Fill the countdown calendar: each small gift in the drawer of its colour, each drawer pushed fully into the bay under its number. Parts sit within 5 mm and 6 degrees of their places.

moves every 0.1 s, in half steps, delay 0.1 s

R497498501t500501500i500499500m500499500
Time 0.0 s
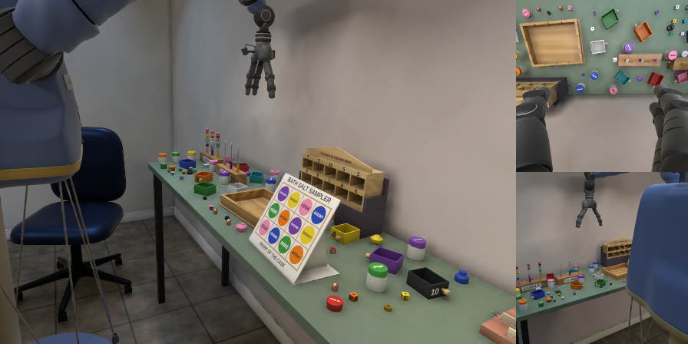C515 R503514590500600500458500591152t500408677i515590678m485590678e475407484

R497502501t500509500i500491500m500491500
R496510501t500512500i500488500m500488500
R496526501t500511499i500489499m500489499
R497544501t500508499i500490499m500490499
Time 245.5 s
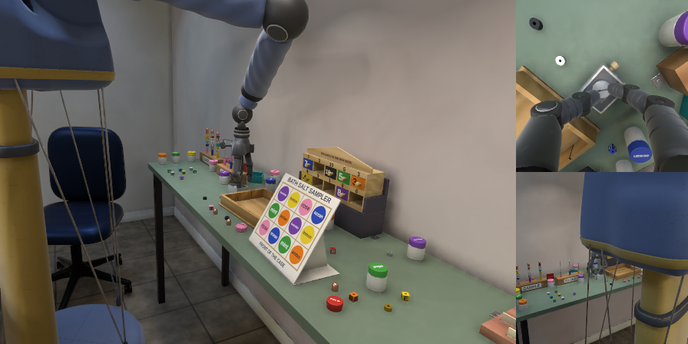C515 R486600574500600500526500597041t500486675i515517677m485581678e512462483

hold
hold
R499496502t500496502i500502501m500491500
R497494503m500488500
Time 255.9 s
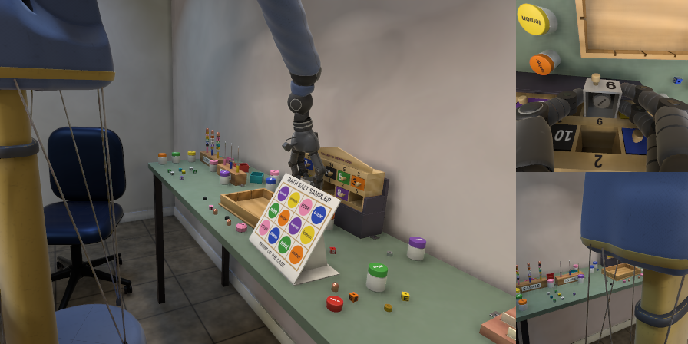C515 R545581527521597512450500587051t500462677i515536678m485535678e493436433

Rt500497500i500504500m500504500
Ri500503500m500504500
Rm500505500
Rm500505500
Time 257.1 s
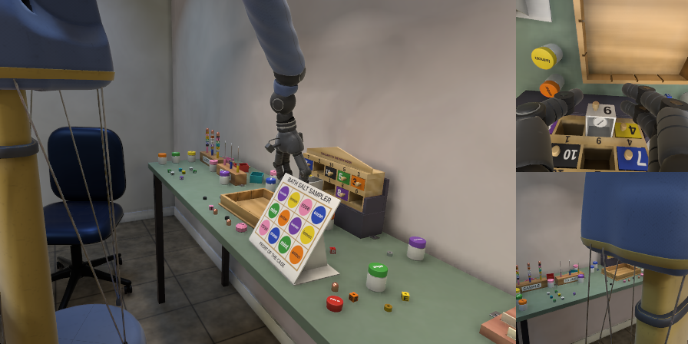C515 R532581516522597513451500587059t500459677i515540678m485541679e484435422

R519510451
R526506459
R526502478501502498500
R527498499
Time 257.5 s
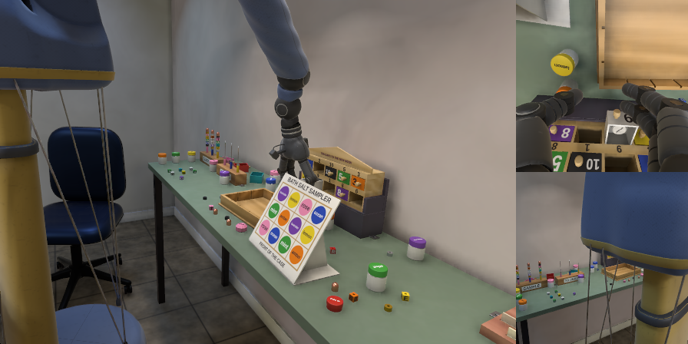C515 R538583509523597513452499588059t500459677i515540678m485541679e481434418

R525496513
R524496517
R524496517m500500499
R527496517
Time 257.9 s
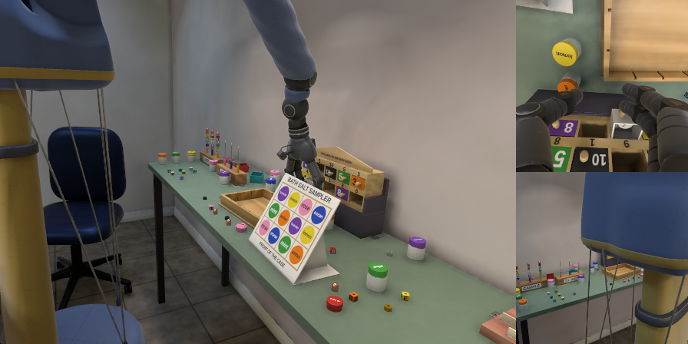C515 R543583512523597513451499587059t500459677i515540678m485540678e484435422

R527496517
R524496517
R524496515
R521496512m500501501
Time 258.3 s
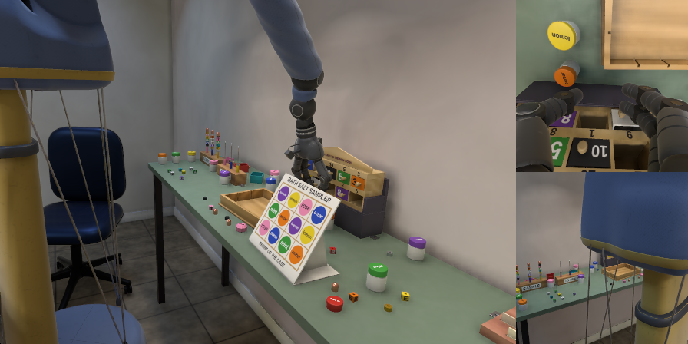C515 R549583515523596513451499587059t500459677i515540678m485539677e487436426

R511496509
R505496504
R503496503
hold
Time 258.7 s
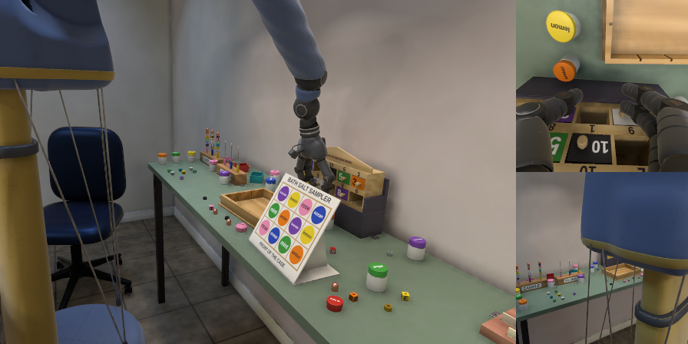C515 R550583516522597513451499587059t500459677i515540678m485541678e488436427

Rt500498500i500502500m500502500
R494498501t500492500i500508500m500509500
R483498499m500511500
R462498505m500511501
R440498516m500503500
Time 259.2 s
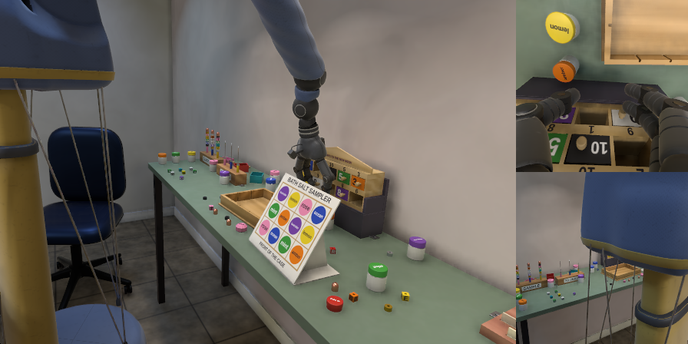C515 R548583516523596513451500587073t500452677i515546678m485549678e488436426

R427500538m500498500
R421502565e527504533
R422502591e542506556
R422498614499498502500e556510577
